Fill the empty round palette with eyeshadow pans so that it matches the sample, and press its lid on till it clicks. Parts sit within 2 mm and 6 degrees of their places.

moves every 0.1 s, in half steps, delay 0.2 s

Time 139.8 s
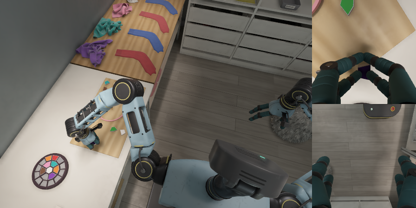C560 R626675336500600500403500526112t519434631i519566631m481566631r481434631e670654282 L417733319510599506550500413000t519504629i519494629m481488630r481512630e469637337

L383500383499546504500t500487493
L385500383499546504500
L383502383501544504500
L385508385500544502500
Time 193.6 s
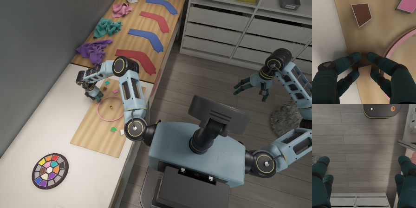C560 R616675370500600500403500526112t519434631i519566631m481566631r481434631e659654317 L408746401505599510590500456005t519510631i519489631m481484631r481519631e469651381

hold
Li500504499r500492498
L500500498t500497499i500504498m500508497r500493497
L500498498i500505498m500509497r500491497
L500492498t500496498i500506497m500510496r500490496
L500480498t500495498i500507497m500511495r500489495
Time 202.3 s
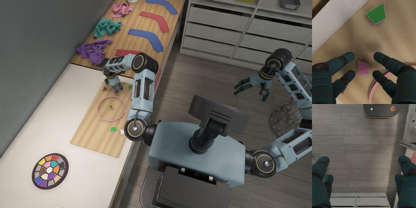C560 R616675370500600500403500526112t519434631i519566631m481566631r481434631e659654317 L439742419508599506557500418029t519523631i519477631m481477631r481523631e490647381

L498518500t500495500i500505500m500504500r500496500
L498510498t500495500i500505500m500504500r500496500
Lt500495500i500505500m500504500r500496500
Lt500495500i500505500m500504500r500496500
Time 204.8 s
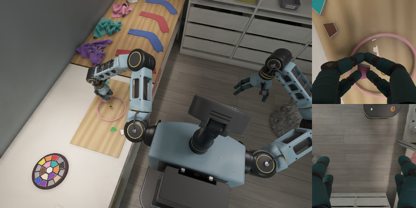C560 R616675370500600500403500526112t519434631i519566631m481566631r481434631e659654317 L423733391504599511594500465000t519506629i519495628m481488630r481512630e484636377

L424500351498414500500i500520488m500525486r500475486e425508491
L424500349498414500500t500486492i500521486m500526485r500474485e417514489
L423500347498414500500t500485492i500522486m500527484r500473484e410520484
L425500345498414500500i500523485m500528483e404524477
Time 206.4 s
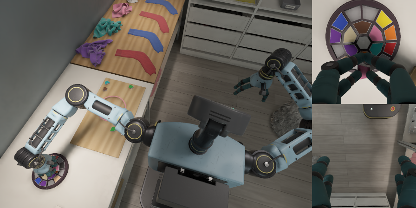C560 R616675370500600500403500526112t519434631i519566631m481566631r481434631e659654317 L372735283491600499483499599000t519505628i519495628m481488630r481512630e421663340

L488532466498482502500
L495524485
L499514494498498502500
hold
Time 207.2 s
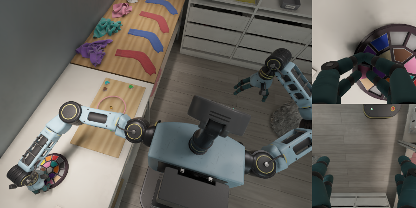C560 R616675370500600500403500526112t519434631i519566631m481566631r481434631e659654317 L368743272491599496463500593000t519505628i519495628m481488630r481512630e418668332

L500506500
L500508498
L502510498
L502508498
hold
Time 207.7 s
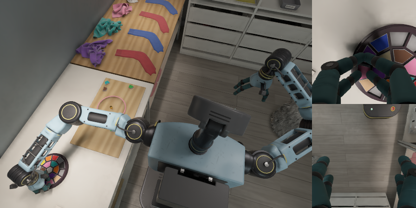C560 R616675370500600500403500526112t519434631i519566631m481566631r481434631e659654317 L368744272491599496462500593000t519505628i519495628m481488630r481512630e418668331

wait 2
Lt500487493i500521487m500526485r500474485
L500498498t500499498i500506495m500512493r500488493
L500494498t500513502i500488502m500495500r500505500
L500490498t500517503i500481503m500488501r500512501
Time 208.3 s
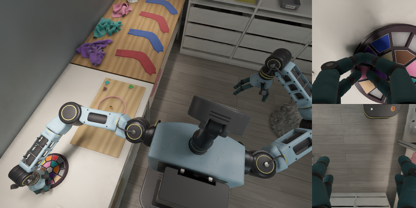C560 R616675370500600500403500526112t519434631i519566631m481566631r481434631e659654317 L368745272491599496462500593000t519506628i519495628m481488630r481512630e418668331

L502482498m500486502r500514502
L504476501t500508501m500490501r500510501
L508468513500502500500m500496501r500504501
L516464530500504500500
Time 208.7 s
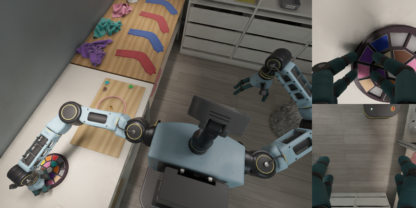C560 R616675370500600500403500526112t519434631i519566631m481566631r481434631e659654317 L368742272491599496462500593028t519522631i519478631m481477631r481523631e419668332

L529464560500510500500
L543468590500514500500m500501500
L559476619500518500500
L568482638502520498500
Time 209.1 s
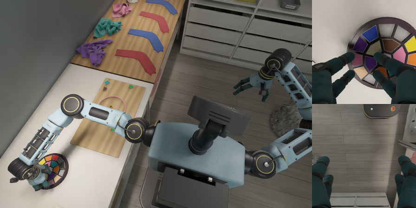C560 R616675370500600500403500526112t519434631i519566631m481566631r481434631e659654317 L372736281490599496467500594031t519523631i519477631m481476632r481524631e422661342

L574490647502522498500
L576494649502524498500
L578498648502524498500
L578500646501524496500e611452575
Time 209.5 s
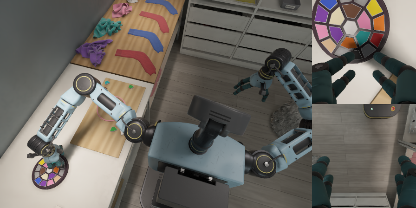C560 R616675370500600500403500526112t519434631i519566631m481566631r481434631e659654317 L384734307488599498479500598031t519523631i519477631m481476631r481524631e437650361

L580500646501522496500e617458564
L580500646502522498500e624466555
L582498646502522498500e630474545
L584498647502524498500e630482535
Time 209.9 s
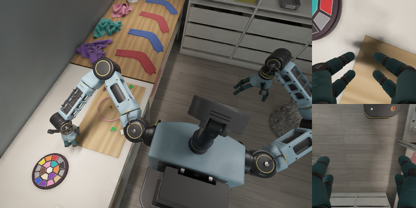C560 R616675370500600500403500526112t519434631i519566631m481566631r481434631e659654317 L398734333489599499493500600031t519523631i519477631m481476631r481524631e458642373

L584498645500524498500e631488525
L584500645500524498500e625496514
L585500643502522498500e619502505
L587500643502522498500e611508498
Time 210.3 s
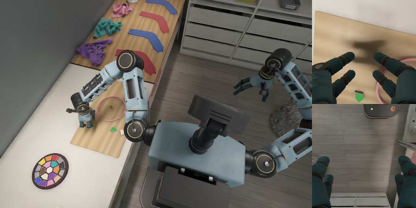C560 R616675370500600500403500526112t519434631i519566631m481566631r481434631e659654317 L413734359489599500508501600031t519523631i519477631m481476631r481524631e481640379

L587498643502522498500e601512494
L588500645502524500500e592518491
L590500644502524500500e577520490
L591500644502524498500e565524490
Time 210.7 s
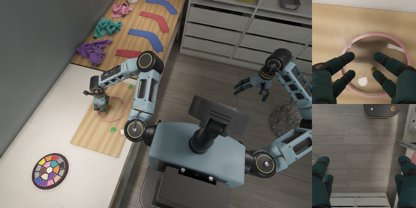C560 R616675370500600500403500526112t519434631i519566631m481566631r481434631e659654317 L428734385489599501521501598031t519523631i519477631m481476631r481524631e500642378

L593502642502522498500e552528493
L593506640504522497500e540534497
L587512628504520499500e527534501
L577520612504520499500e513536506
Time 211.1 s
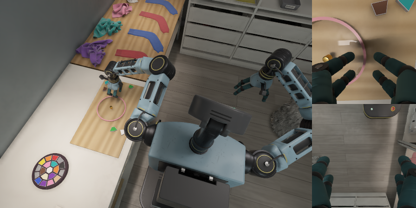C560 R616675370500600500403500526112t519434631i519566631m481566631r481434631e659654317 L444734411490599503535501594031t519523631i519477631m481476631r481524631e511647376

L558526583502514498500
L539528556502510498500
L520528529
L508524511
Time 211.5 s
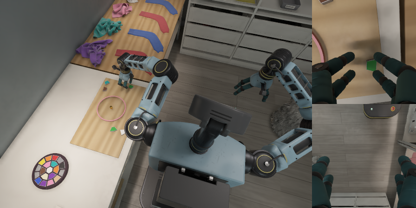C560 R616676370500600500403500526112t519434631i519566631m481566631r481434631e659654317 L455738427490599503543501590031t519523631i519477631m481476631r481524631e512653378

L502514502
hold
hold
hold
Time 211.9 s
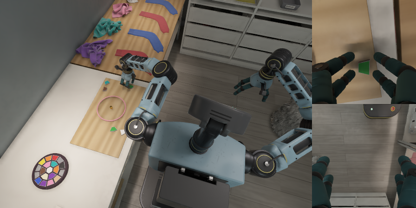C560 R616675370500600500403500526112t519434631i519566631m481566631r481434631e659654317 L456742429491599504544500590031t519523631i519477631m481476631r481524631e512655378

L498512498t500495500i500505500m500506500r500494500
L496524499502500502500
L496526499t500495500i500505500m500506500r500494500
L498518498t500495500i500505500m500506500r500494500
L500510498t500495500i500505500m500506500r500494500
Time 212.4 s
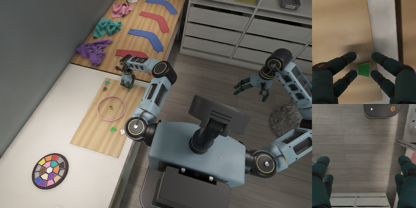C560 R616675370500600500403500526112t519434631i519566631m481566631r481434631e659654317 L456745429490599505544500590022t519519631i519481631m481482631r481519631e512657379

Lt500495500i500505500m500501500r500499500
Lt500495500i500505500
Lt500495500i500505500r500499499
Lt500497498i500504498m500508497r500492497
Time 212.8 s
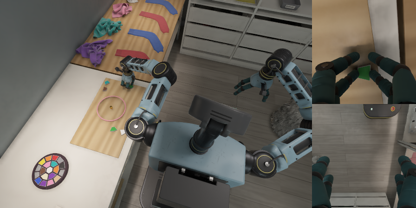C560 R616675370500600500403500526112t519434631i519566631m481566631r481434631e659654317 L456746429490599505544500590010t519513631i519486631m481483632r481518632e512658379

Lt500497498i500506497m500511496r500488496
hold
Lm500510497r500490497
hold
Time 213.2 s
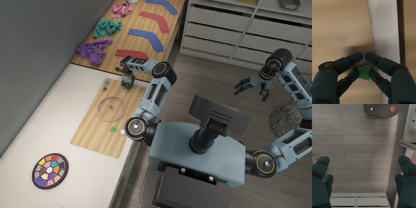C560 R616675370500600500403500526112t519434631i519566631m481566631r481434631e659654317 L456746429490599505544500590000t519509629i519492629m481484631r481516631e512658379

L500502498
L500498498t500498499i500502499m500509497r500491497
L500494498t500497499i500504499m500509497r500491497
L500482498t500497499i500505498m500510496r500490496
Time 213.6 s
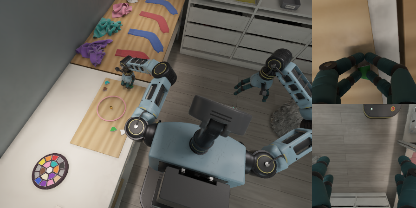C560 R616675370500600500403500526112t519434631i519566631m481566631r481434631e659654317 L456745429490599505544500590000t519508629i519493628m481488630r481512630e512658379

L497470496500498500500t500497499i500506498m500511496r500489496e501482496
L489458486500494500500t500496498i500506497m500513495r500487495e497474496
L478454471500490500500t500495498i500507496m500514494r500486494
L457456445500480500500i500508496m500515493r500485493
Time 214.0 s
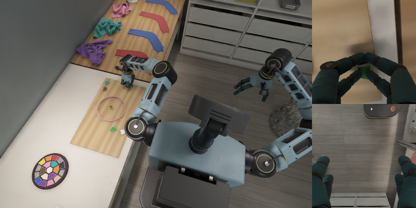C560 R616675370500600500403500526112t519434631i519566631m481566631r481434631e659654317 L456741428490599505543500590000t519507629i519495628m481488630r481512630e512655378

L436462418500470500500t500494497i500509495m500516492r500483492
L417470393500460498500t500493497i500510495m500518492r500482492e478468500
L404480375498454498500i500511494m500519491r500481491e462470505
L398490366498450498500t500492496i500512493m500520490r500480490e449478511
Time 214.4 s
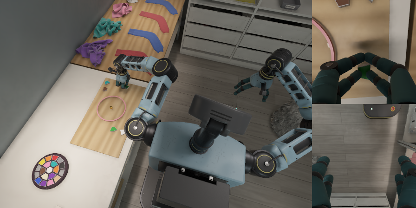C560 R616675370500600500403500526112t519434631i519566631m481566631r481434631e659654317 L446734416489599504528499596000t519507628i519495628m481488630r481512630e511649377

L396496365498450500500t500491496i500514493m500521489r500479489e439484513
L396498365498450500500t500491495i500515492m500522488r500478488e430494517
L397500362498450500500t500490495i500515491m500523487r500477487e417496515
L397500362498448500500t500489494i500516490m500525486r500475486e405500513
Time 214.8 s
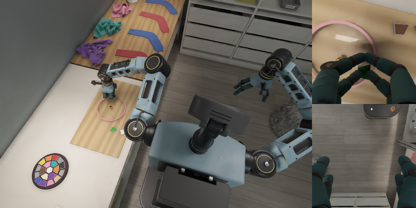C560 R616675370500600500403500526112t519434631i519566631m481566631r481434631e659654317 L427733392490599501498499600000t519506628i519496628m481488630r481512630e501645379

L399500362498448502500i500517490r500474486e398504509
L399500362498448502500t500488494i500518489m500527485r500473485e391510504
L399500362498450500500t500487493i500519488m500528484r500472484e384516497
L400500364498450500500i500520487m500529483r500471483e377520486
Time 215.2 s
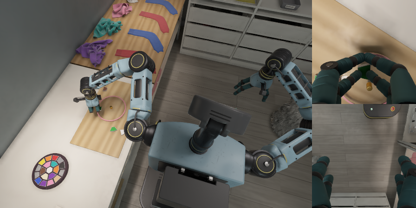C560 R616675370500600500403500526112t519434631i519566631m481566631r481434631e659654317 L410733368490600498466499594000t519506628i519496627m481488630r481512630e482644380

L400500364498450502500t500486492i500521486m500530482r500470482e376526476
L402500364498450502500t500485492i500522486m500531481r500469481e378530466
L401498362498448502500t500485491i500523485m500532480r500468480e378534453
L401498362498448502500t500484491i500524484m500533479r500467479e379536441
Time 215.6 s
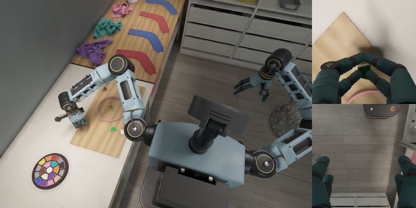C560 R616675370500600500403500526112t519434631i519566631m481566631r481434631e659654317 L392733344492600494439500580000t519506628i519496627m481488630r481512630e460648377

L402498364498448502500t500483490i500525483m500533478r500466478
L404500365500450502500i500526482m500534477r500466477
L404500365500450502500t500482489i500526481m500535476r500465476
L404502365498450502500i500527480m500536475r500464475
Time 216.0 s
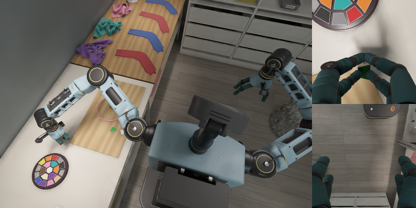C560 R616675370500600500403500526112t519434631i519566631m481566631r481434631e659654317 L375733320495600492417501556000t519506628i519496627m481488630r481512630e438655364

L406506367498450502500
L414516375499454504500
L423524392501460504500
L444530419501470504500
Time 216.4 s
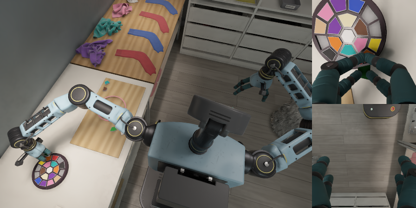C560 R616675370500600500403500526112t519434631i519566631m481566631r481434631e659654317 L358735298499600490404502529000t519506628i519496627m481489630r481512630e422665343

L464534446501480504500
L480532471499488504500
L490526488
L497514496
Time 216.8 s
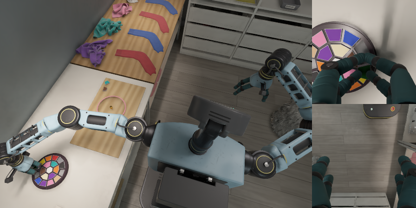C560 R616675370500600500403500526112t519434631i519566631m481566631r481434631e659654317 L350741286499600490401501515000t519506628i519496627m481489630r481512630e417671326

hold
hold
hold
hold
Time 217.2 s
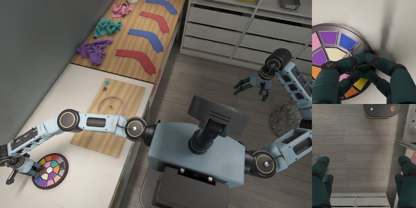C560 R616675370500600500403500526112t519434631i519566631m481566631r481434631e659654317 L350743286499599490401500514000t519506628i519496627m481489630r481512630e417672325

L502500498502502500500
L502502498
L504506497
L502510498502500502500
L502510498
L502508498
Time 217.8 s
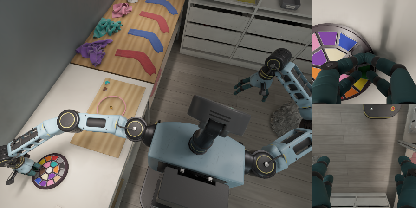C560 R616675370500600500403500526112t519434631i519566631m481566631r481434631e659654317 L350743286499600490401500514000t519506628i519496627m481489630r481512630e417672324

hold
L502502498
hold
hold
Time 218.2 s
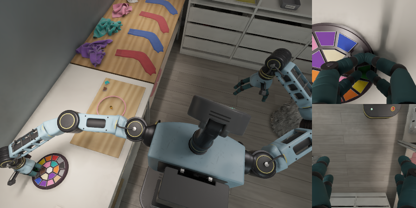C560 R616675370500600500403500526112t519434631i519566631m481566631r481434631e659654317 L350745286498600491401499514000t519506628i519496627m481489630r481512630e417672324

Li500526481m500535476r500465476
L502498498t500491494i500516490m500524485r500475485
L502494498t500507501i500495501m500504497r500496497
L502490498t500517503i500482503m500489500r500511500
L502482500t500516503i500480504m500487501r500513501
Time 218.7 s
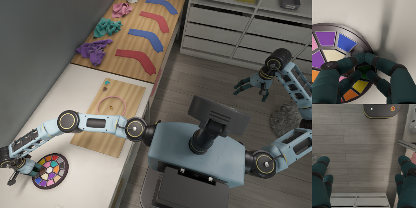C560 R616675370500600500403500526112t519434631i519566631m481566631r481434631e659654317 L350745286498600491401499514000t519508628i519496627m481488630r481512630e417672324

L502474502m500486501r500514501
L506468511500502500500m500493501r500506501
L513464528500504498500m500498500
L527464558500510500500i500499500
